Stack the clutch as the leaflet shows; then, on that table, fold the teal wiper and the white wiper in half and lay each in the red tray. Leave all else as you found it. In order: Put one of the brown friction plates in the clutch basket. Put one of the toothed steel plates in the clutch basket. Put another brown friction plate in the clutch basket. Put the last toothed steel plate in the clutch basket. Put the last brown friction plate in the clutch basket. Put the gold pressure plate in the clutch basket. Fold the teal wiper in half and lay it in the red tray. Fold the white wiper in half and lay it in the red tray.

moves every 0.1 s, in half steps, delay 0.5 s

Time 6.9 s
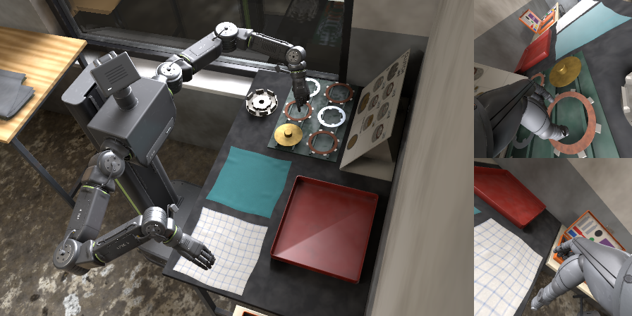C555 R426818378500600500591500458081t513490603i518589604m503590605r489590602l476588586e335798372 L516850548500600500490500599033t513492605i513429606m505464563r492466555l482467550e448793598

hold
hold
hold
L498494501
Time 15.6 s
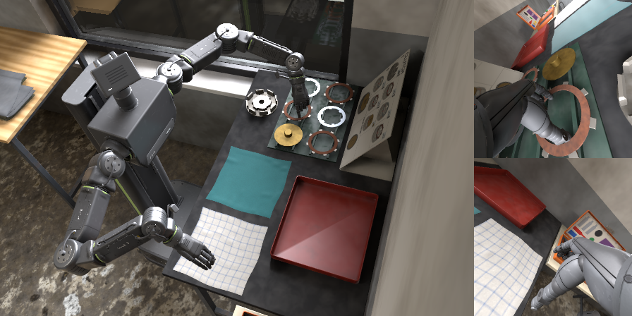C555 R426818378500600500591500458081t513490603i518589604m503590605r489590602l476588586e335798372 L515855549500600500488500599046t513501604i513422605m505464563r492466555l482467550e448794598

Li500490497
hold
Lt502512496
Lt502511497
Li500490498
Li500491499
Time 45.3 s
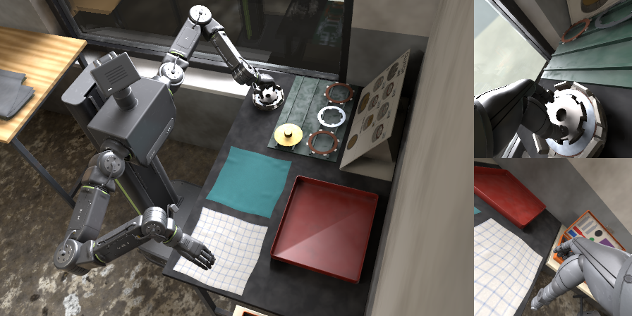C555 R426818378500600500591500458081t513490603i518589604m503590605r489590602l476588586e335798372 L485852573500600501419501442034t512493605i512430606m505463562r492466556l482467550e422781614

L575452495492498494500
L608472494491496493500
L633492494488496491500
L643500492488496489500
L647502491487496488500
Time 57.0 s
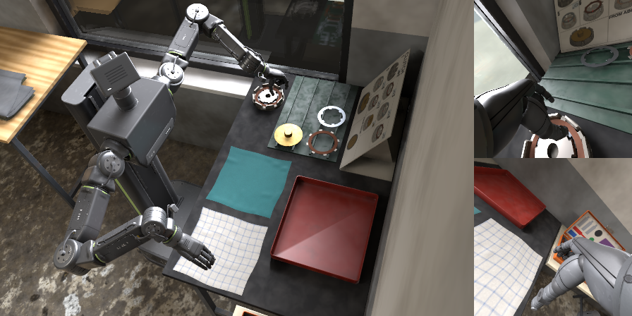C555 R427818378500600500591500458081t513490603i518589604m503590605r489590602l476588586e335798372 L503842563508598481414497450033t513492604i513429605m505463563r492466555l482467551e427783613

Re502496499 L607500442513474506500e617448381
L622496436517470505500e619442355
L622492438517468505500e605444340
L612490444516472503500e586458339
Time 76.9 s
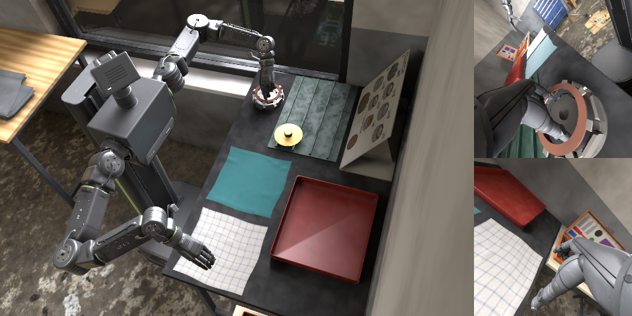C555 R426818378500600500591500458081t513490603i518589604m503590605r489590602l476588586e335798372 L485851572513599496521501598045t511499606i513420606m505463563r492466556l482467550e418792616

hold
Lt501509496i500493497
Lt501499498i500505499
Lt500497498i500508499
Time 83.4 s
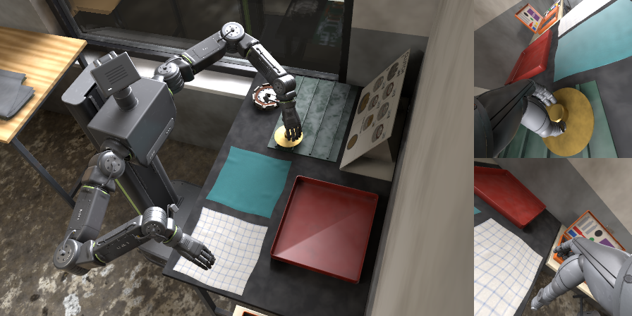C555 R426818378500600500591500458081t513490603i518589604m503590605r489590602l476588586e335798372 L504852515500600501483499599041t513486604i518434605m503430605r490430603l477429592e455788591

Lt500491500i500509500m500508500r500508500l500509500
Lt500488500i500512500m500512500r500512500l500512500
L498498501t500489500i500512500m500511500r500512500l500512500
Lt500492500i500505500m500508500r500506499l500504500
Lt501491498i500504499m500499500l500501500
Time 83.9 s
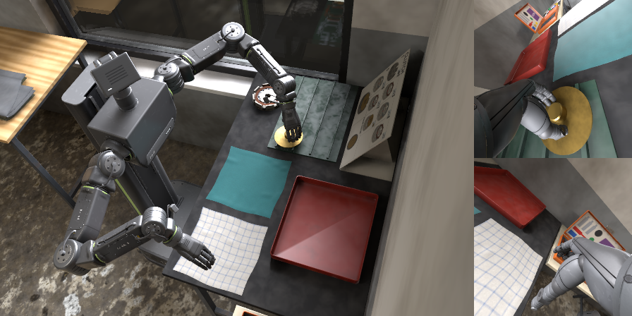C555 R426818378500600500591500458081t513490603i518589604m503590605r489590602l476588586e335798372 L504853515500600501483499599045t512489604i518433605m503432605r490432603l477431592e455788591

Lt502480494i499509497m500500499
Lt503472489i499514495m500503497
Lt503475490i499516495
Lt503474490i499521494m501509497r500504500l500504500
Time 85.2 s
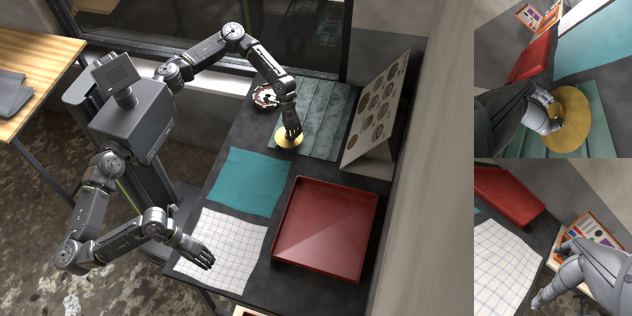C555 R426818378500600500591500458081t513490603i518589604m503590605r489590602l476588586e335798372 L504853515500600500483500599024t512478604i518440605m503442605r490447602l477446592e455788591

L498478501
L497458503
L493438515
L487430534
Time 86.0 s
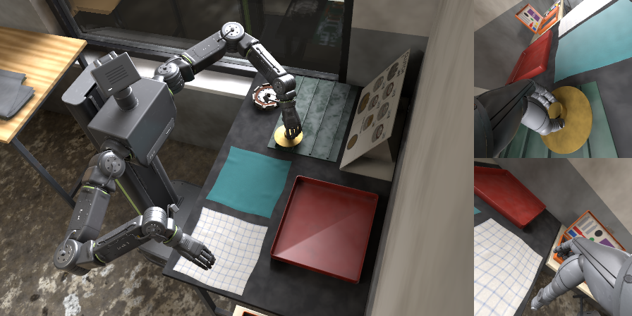C555 R427818378500600500591500458081t513490603i518589604m503590605r489590602l476588586e335798372 L504848515500600501483499599025t512479604i519441606m503443605r490448602l477446592e454787592

L450498647
L449500645
L451500638e400518548
L454498630e409520538
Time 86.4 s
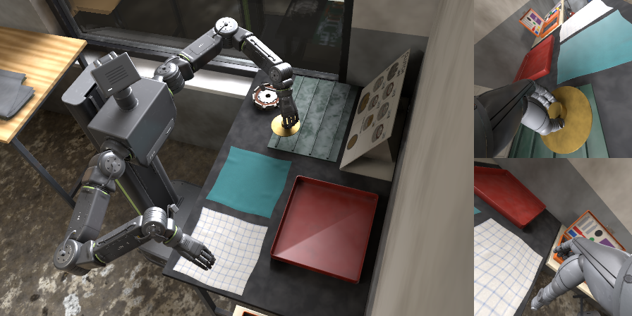C555 R426818378500600500591500458081t513490603i518589604m503590605r489590602l476588586e335798372 L500841526501600500483500599024t512479604i518441606m503443605r490448602l477446592e444787602

L459500614
L465504595
L474512571
L482516551
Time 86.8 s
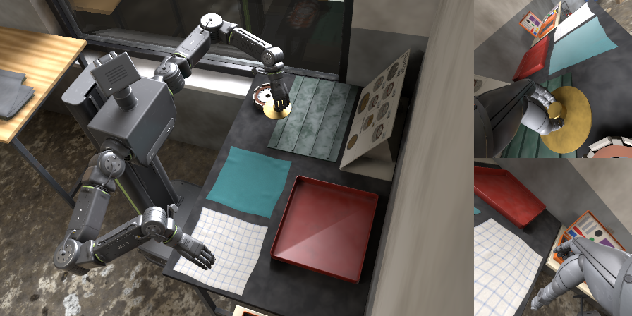C555 R426818378500600500591500458081t513490603i518589604m503590605r489590602l476588586e335798372 L493841548501600500483500599024t512478604i518440606m503443605r490448602l477446592e427789612

L488516532
hold
L496504506
hold
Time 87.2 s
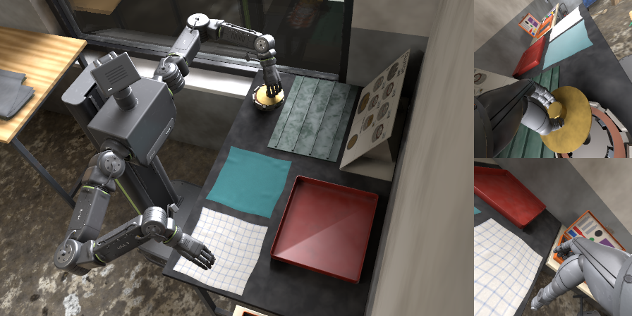C555 R426818378500600500591500458081t513490603i518589604m503590605r489590602l476588586e335799372 L487841566501600500483500599024t512478604i518440606m503443605r490448602l477446592e416792616

hold
hold
L499508504
L499518509
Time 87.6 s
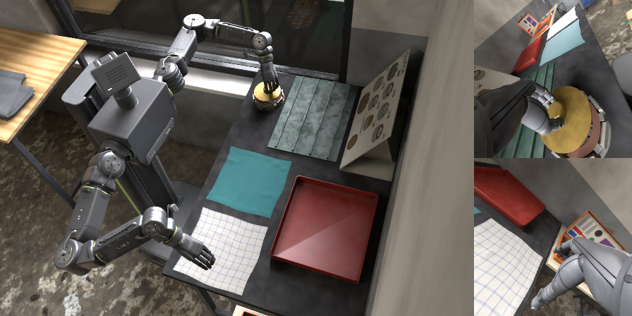C555 R427818378500600500591500458081t513490603i518589604m503590605r489590602l476588586e335799372 L485843571500600500483500599024t512478604i518440606m503443605r490448602l477446592e414792617

L499524509
L498526507
L498522505
L499520503
L498518501
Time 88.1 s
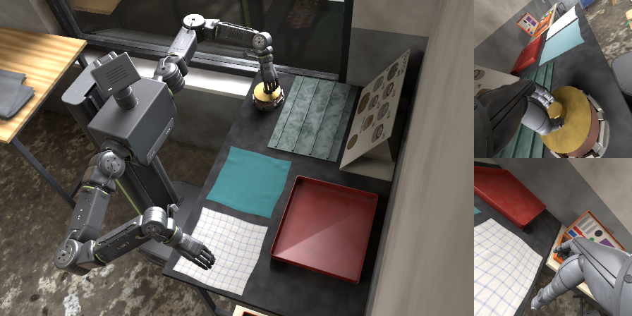C555 R426818378500600500591500458081t513490603i518589604m503590605r489590602l476588586e335799372 L485844571500600501483499599024t512478604i518440606m503443605r490448602l477446592e414792617

L498518501t503474490i499521493m500507497
hold
hold
hold
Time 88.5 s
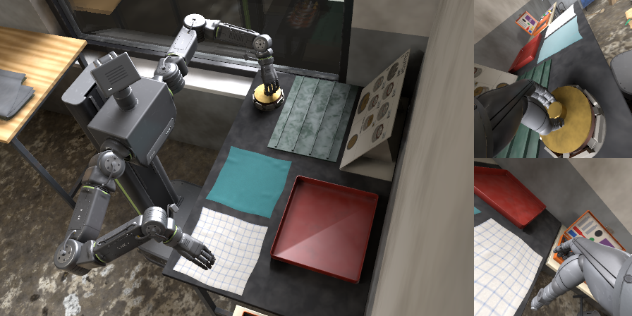C555 R427818378500600500591500458081t513490603i518589604m503590605r489590602l476588586e335799372 L485849573500600501483499599024t512478604i518440606m503443605r490448602l477446592e415792617

hold
L498502501t502486496i500511497m501503499
Lt501500500i500501500m500501500
Lt500501500i500499500m500499500r500499500l500499500
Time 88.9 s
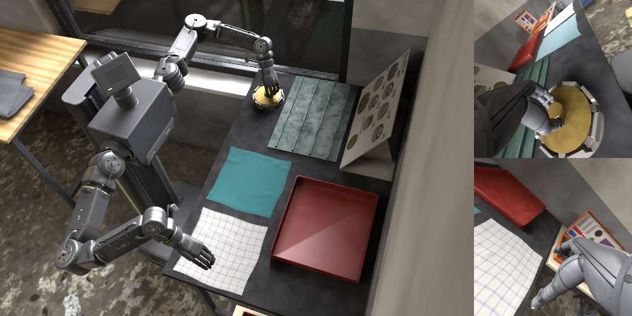C555 R426818378500600500591500458081t513490603i518589604m503590605r489590602l476588586e335799372 L485851573500600500483500599024t512478604i517440606m503443605r490448602l477446592e415792617

Lt500501500i500498500m500498500r500498500l500498500
Lt500501500i500498500m500497500r500497500l500497500
Lt500502500i500497500m500497500r500496500l500496500
Lt500509500i500491500m500492500r500489500l500487500
Lt500513500i500484500m500487501r500485501l500485500
Li500483499m501490500l501489500
Lt500506500i500486499r500491500
Li500497499m501496500l501498500
Li500505501l500497500
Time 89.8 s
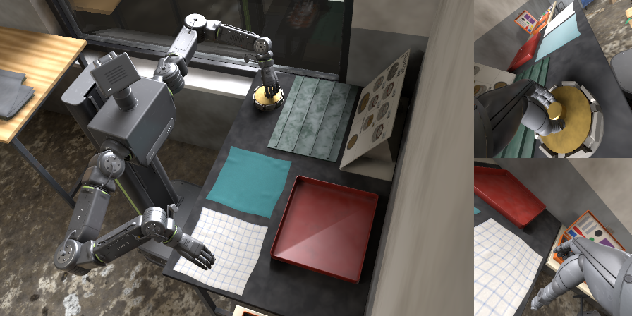C555 R426818378500600500591500458081t513490603i518589604m503590605r489590602l476588586e335799372 L485851573500600500483500599031t512482604i517438605m503439605r490444602l476442592e415792617

Li500508501
Lm500497501
L498488501
L498470501i500503500l500499500
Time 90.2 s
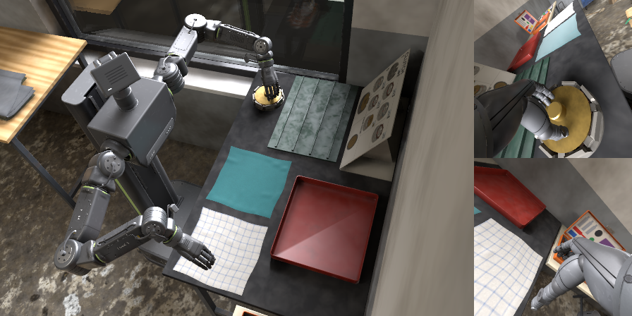C555 R426818378500600500591500458081t513490603i518589604m503590605r489590602l476588586e335799372 L485851573500600500483500599056t512494604i517420605m503430605r490429602l477429592e415792617

L498448501
L497428499i501500500m500501500
L497424499m500502500
L498430501i500499500
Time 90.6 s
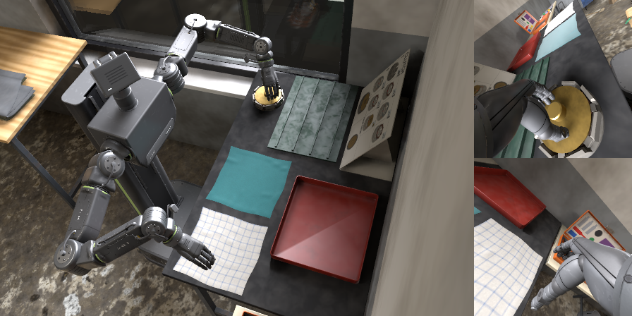C555 R426818378500600500591500458081t513490603i518589604m503590605r489590602l476588586e335799372 L485851573500600500483500599054t512494605i517427605m504427605r490427602l477426592e415792617

L498448501e502504499
hold
L498488501
hold
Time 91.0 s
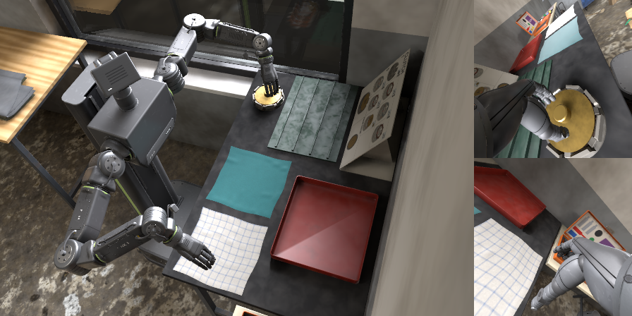C555 R426818378500600500591500458081t513490603i518589604m503590605r489590602l476588586e335799372 L485843573500600501483499599054t512494605i518428605m504426606r490427602l477425592e414791617

hold
R505504515t500502501i500498501m500497500r500497500l500498501e506492498 L496500482500494500500t500503500i500497500m500497500r500497500l500498499
R511512532t500508501i500492501m500492500r500492500l500494503e511492496 L493502462500486500500
R520518552t500511501i500488501m500488500r500488500l500492504e528490495 L490504434500478500500
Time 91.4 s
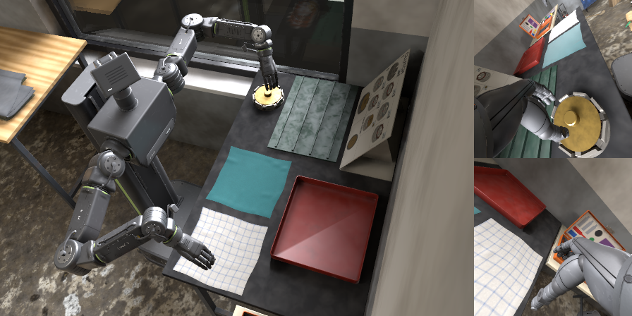C555 R426818378500600500591500458081t513490603i518589604m503590605r489590602l476588586e335799372 L485836573500600501483499599054t512494605i518428605m504428606r490427602l477425592e414792617

R528526569500498500500t500507500i500490500m500489500r500490500e540492492 L487508414500470500500e502502499
R536532585t500505500i500496500m500495500r500495500l501495502e554488490 L485508389499460498500
R541536598t500504500i500499500r500497500e571482490 L481510373497454499500
R546540609500496500500t500517500i500492500m500496500r500499500e583474490 L478510359497450499500
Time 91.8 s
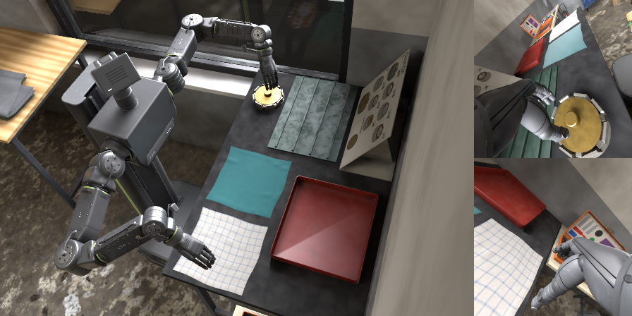C555 R427819380500600500591500458081t513492604i518586605m503586605r490586602l476585587e336798372 L485836571500600501481499598058t512496605i518426605m504426606r490425602l477426592e413792617

R548542614t500505500i500498500m500499500e597466494 L478510353497448499500
R550544618t500498500i500501500e610462500 L477510349497448499500
R548546619500498500500e620462509 L477510349497448497500
R548546619500496500500e628458521 L476510347497448497500
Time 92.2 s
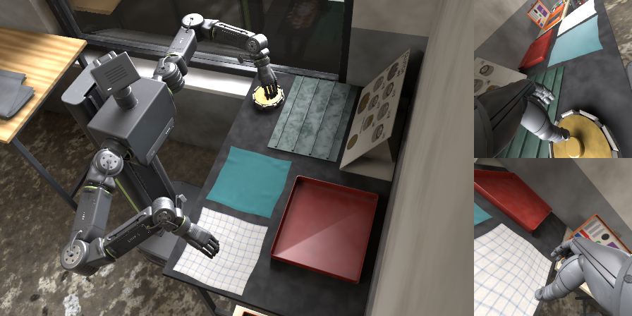C555 R433824392500600500591500458063t513501604i518577606m503577605r490577602l477578590e344797371 L483837555500600502462498592059t512497605i518425605m504425606r490424602l478426592e415791617

R547544617e631462530 L476510347497446497500
R546542613e631466541 L478508351495448498500
R544540608e626460551 L480508357497450497500
R540536596501498497500e613456558 L480508371497454497500
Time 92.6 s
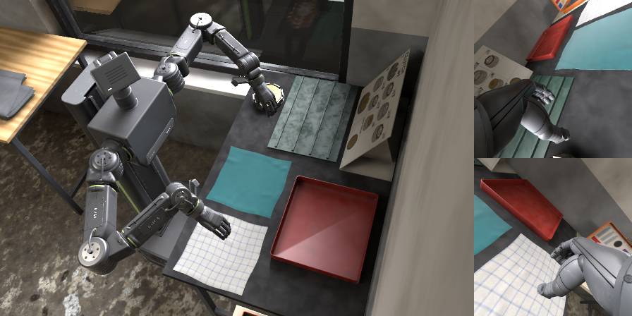C555 R442832413500600500592500460059t513504605i518575606m503576605r490576602l477578590e361792371 L480840529499600503435497576059t512497605i518425605m504425606r490424602l478426592e427789613

R533530584e596452557 L483506390497460497500
R525522565e575454552 L485504414497468497500e573486388
R517516549500498500500e558460543 L488502434497478497500e548478407
R511512530e537468532 L491502461499486498500e531476438
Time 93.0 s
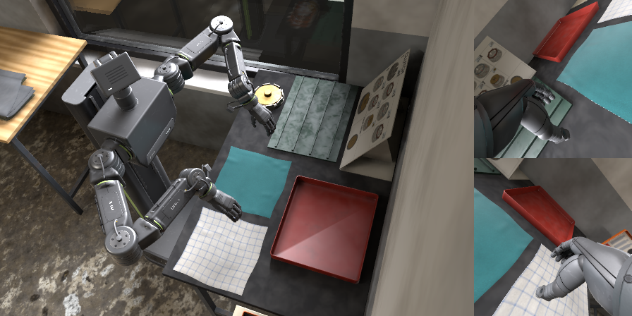C555 R450839431499600500592501461060t513503605i518576606m503576605r490576602l477578590e382786377 L477842506499600502416498555059t512497605i518425605m504425606r490424602l478426592e450787597

Re519476519 L495502480e516480467
R500504506 Le506488487
hold
hold
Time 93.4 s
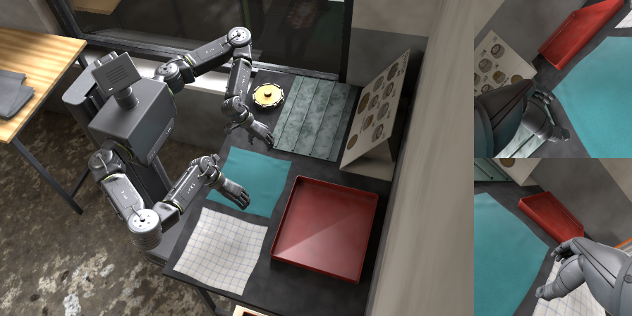C555 R454842440500600500592500462060t513503605i518576606m503576605r490576602l477578590e396778385 L475843493499600500408499540059t512497605i518425605m504425606r490424602l478426592e464785577

hold
hold
hold
hold
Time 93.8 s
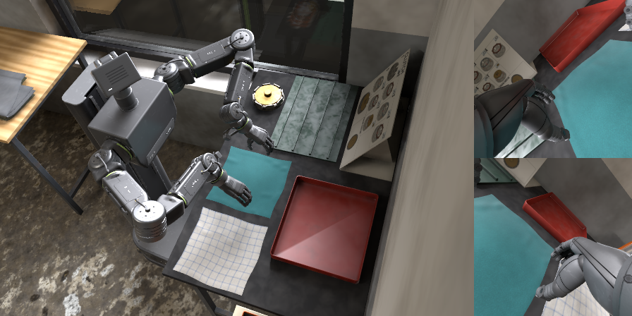C555 R455843442500600500592500462060t513503605i518576606m503576605r490576602l477578590e399776388 L475843491500600500407500537059t512497605i518425605m504425606r490424602l478426592e466783573

R496498499
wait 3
R499514503e506492506 L498514501e505496496
R497530503e515490514 L496530501500502500500e502496495
R496544506499502498500e522488520 L497546503e506504494
R496552506e525494523 L497552503e506516494
R497550503e521504518 L497552503499502498500e507522495
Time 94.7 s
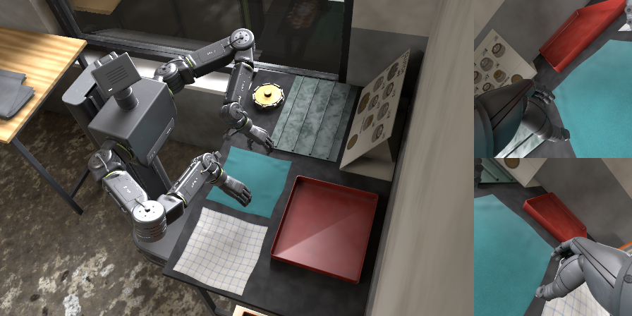C555 R454843442500600500593500462060t513503605i518576606m503576605r490576602l477578590e398776387 L475843491500600500407500537059t512497605i518425605m504425606r490424602l478426592e466783573

R497544503e517514513 L496546501e506522494
R496536501e510518505 L496536501
R496528499e508518504 L498528501
R497524499 L498522501
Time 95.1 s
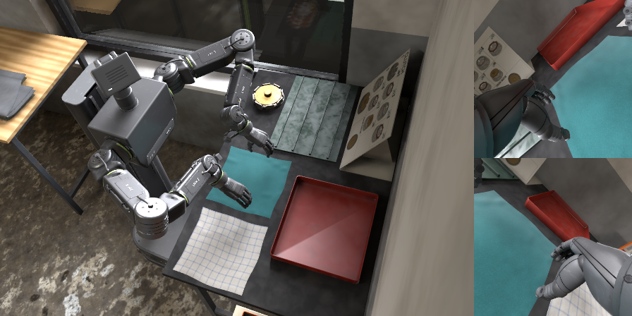C555 R454849443500600500592500461060t513503605i518576606m503576605r490576602l477578590e401774390 L475849491500600500408499538059t512497605i518425605m504425606r490424602l478426592e466783572

R498518501 L498518501
R498514501 L498512501
hold
hold
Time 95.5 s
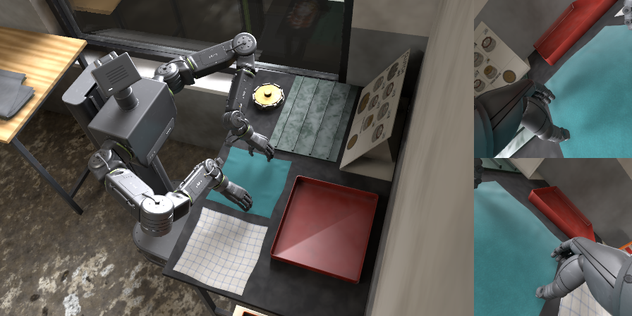C555 R454856443500600500592500461060t513503605i518576606m503576605r490576602l477578590e403776392 L475856492500600500408500539059t512497605i518425605m504425606r490424602l478426592e467786571

hold
Lm499499500
hold
Rt500502500i500498500m500497500r500497500l500494501 Lt500497500i500502500m499503500r500503500l499501500
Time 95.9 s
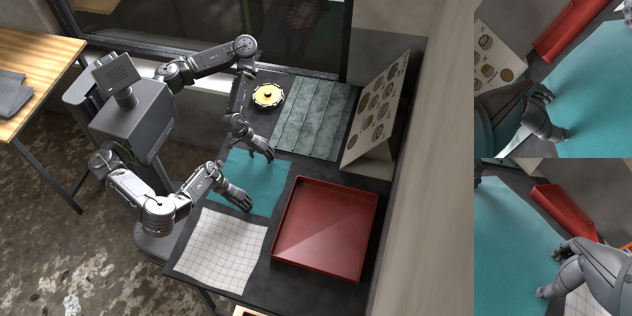C555 R454858443500600500592499461060t513503605i518576606m503576605r490576602l477578590e404778392 L475858492501600500408501539059t512497605i518425605m504425605r490424602l478426592e467788571

Rt500508500i500493500m500491500r500492500l500488501 Lt501492500i500508500m500508500r500508500l499506500
Rt500511500i500489500m500488500r500488500l500485501 Lt501488500i500512500m500512500r500512500l499509500
Rt500511500i500489500m500488500r500488500l500487500 Lt500488500i500511500m500512500r500512500l500507499
Rt500511500i500489500m500488500r500488500l500493500 Lt500489500i500512500m500512500r500512500l500507499
Rt500511500i500488500m500488500l500495500 Lt500490500i500505500m500512500r500505500l500508499
Rt500511500i500494500m500492500r500495500l500497500 Lt500490500i500506500m500511500r500505500l500504500
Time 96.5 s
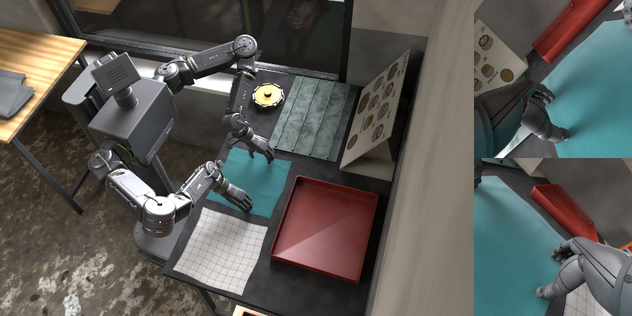C555 R454858443501600500592499461058t513504605i518573606m503575605r490573602l477572591e404778392 L475858491501600500408501539056t512495605i518428605m503425605r490427602l477429593e467788571

Rt500511500i500494500m500494500r500496500 Lt500495500i500504500m500506500r500504500l500504500
Rt501509498i500493498m500497499r500494500l500495500 Lt500495499m500500499
Rt503527491i499483495m500491497r500492500l500493500 Lt501485496i500509498m500507498r500506500l500506500
Rt505540482i499477491m500487495r500493500l500493500 Lt503470488i499516494m500512496
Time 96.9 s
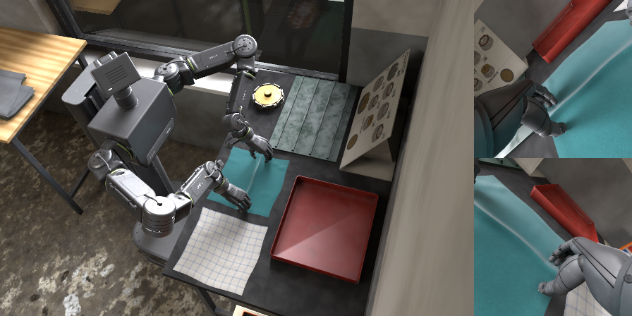C555 R454858443500600500592499461033t512514605i518558606m503560606r490558602l477558592e404778392 L475858492501600500408501539031t513483605i518441606m503438606r490441602l477441592e467788571

Lt505465482i499519492m500515496
Rt502518492i500488496m500494499r500496500l500497500 Lt503479489i500512495r500503500l500503500
Rt501511496i500490497m500499501r500496500l500497500 Lt502488494i500510497m500504499r500503500l500503500
Rt501504499i500492498r500496500l500496500 Lt501495498i500507498m500501500r500503500l500503500
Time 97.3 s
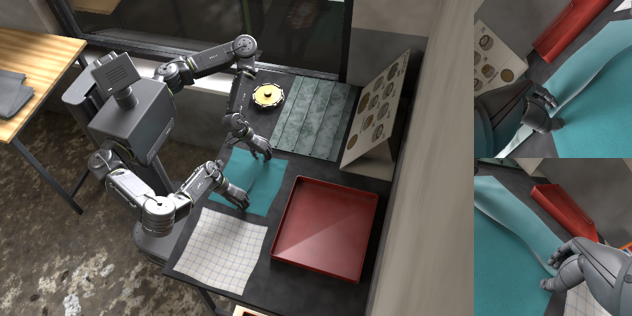C555 R454858443500600500592500461006t514531602i517546603m503553604r490551602l477552592e404778392 L475858492501600500408501539014t513471603i517449605m503441605r490447602l477445592e467788571

Rt500501500i499493498m500499501r500495500l500495500 Lt500499500i499505499m500500501r500503500l500503500
Rt500499501i500494499m500500501 Lt500502501i500504499
Rt500497502i500495499 Lt500504502i500503500r500502500l500502500
Rt500497502i500496499m500501501r500498499l500498500 Lt500504502i500502500m500499501
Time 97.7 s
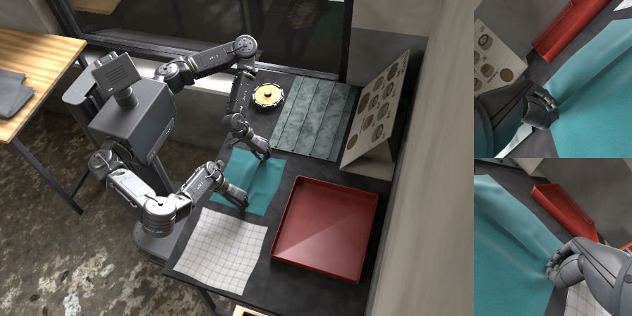C555 R454858443500600500592499461000t514536600i518546604m503546603r489547603l477548592e404778392 L475858492501600500408500539000t514461600i518451604m503450603r490451602l477449592e467788571

Rt500497501 Lt499504502i500501500
Rt500498501i500498500 Lt499503501r500501500l500501500
Rt501509497i499493498m500498500r500499500 Lt501491497i500506498m501503499
R498498501t503523489i498485493m501494498 L497498499t503477489i499514495m501507498r500501500
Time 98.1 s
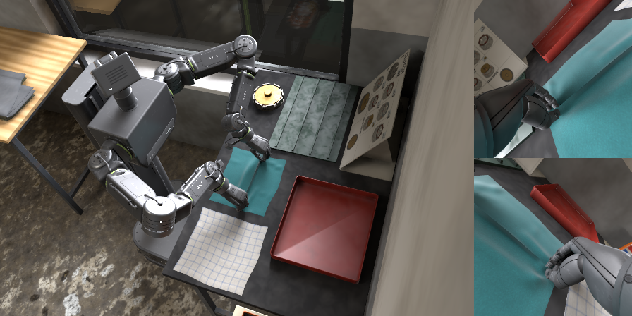C555 R454858443501600500592499461000t513533602i518545605m503546603r489542603l477544592e404778392 L475858492500600500408500539000t514464601i517452605m503450604r490454602l477452592e467788571

Rt505535478i498478488m501490495l500499500 Lt505467478i499520490m501510495
Rm501490495r500499500 Lt505468478m500510495r500501500l500501500
Ri496478488r500498500l501498500 Li500522489m500510496r500502500l500502500
R497498499t505533478i497476487 L498498501t505471480i499522489
Rm498492496 Lt505471480
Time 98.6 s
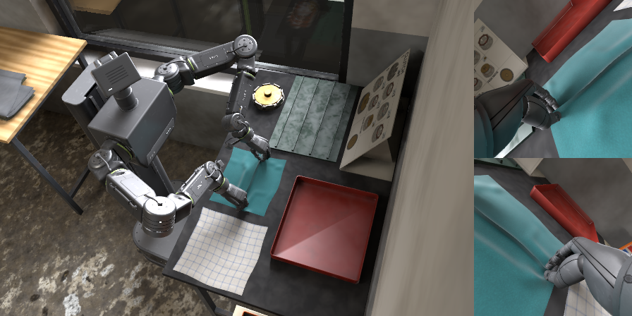C555 R454858443500600500592499461000t513533603i518543605m504544604r489540602l476542592e404778392 L475858492500600500408500539000t513465602i517453604m504451604r490455602l476453592e467788571

Li499523488m501510495r500501500l501501500
Ri497475487m497491496 Lt506470480i499524488r500502500
Ll500501500
Rt505534477i497475486
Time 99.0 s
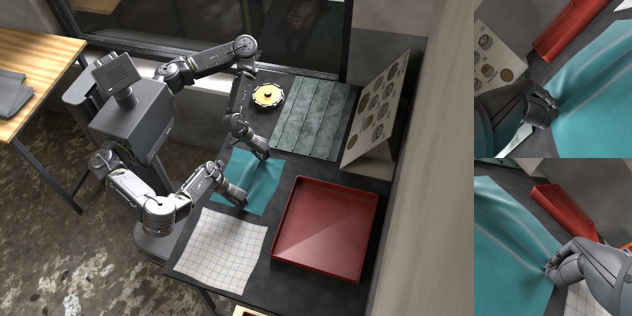C555 R454858443500600500592500461000t514535602i518543606m507542603r489538602l477540592e404778392 L475858492500600500408500539000t513461601i518452605m503453604r490457602l476455592e467788571

Rt505535477i497475485m498490495 Lt506470479i498525487m501511495l500501500
R497498499 Ll500501500
R498490501 L497490499
R498478501 L497478499r500501500l500501500
R498458501 L497458499
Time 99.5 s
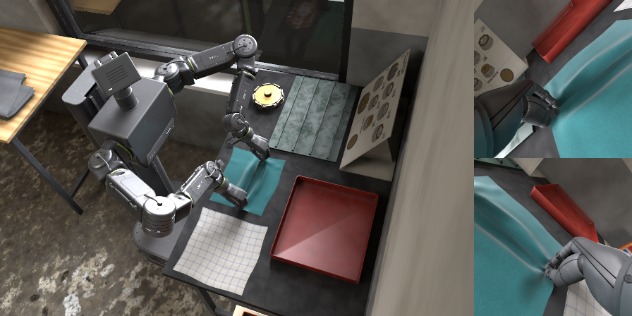C555 R454858443500600500592500461000t513534603i518543606m506541604r489538602l477540592e404778392 L475858492500600500408500539000t513460601i517452606m504453604r490458603l477456592e467788571

R498440501e485456495 L497440499
R498420501e482448498 L497420499
R498410501e478438497 L496410499e491442510
R499412503e478432503 L497412499e489432506
R499422503e481428511 L497422499e488430502
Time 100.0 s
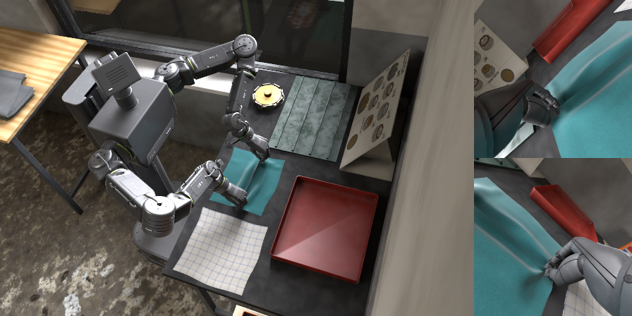C555 R454855443500600500592500461000t513535603i518543606m506541604r489538602l477540592e403776392 L475855491500600500408500539000t514460601i519452606m505453605r490459603l477458592e467786571

R498446501e485444512 L497444499e491444499
R500466500 L497466499e494462496
Ri496474485m499493496 Le497474497
hold
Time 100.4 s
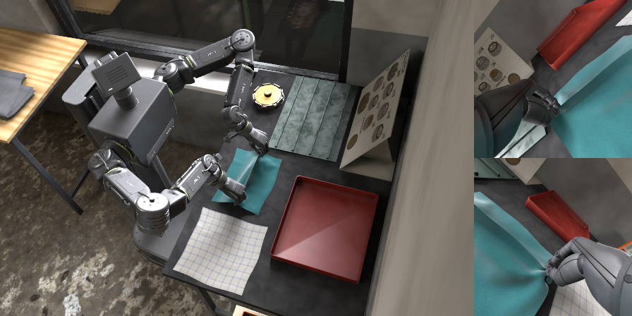C555 R454844444501600500592499461000t514536603i519544606m506541604r489538602l477540592e400767391 L474844491500600500408501539000t514459601i519452606m505453605r490459603l477458592e465778573

hold
Rt506532478i496473485
hold
hold
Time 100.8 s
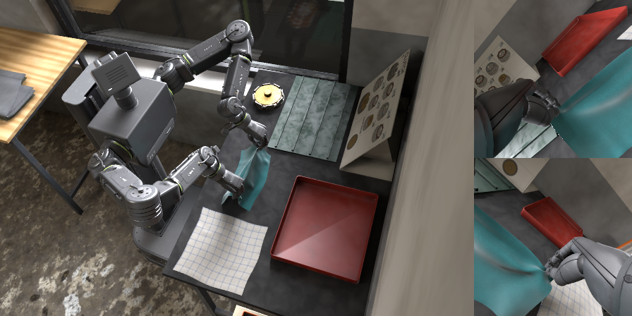C555 R454836444500600500592499461000t513537602i518544606m505536602r489538602l477540592e398760393 L474836491500600500408500539000t514459601i519452606m505453605r490459603l477458592e464771573

hold
Rm500495497
hold
R498492501 L498492501
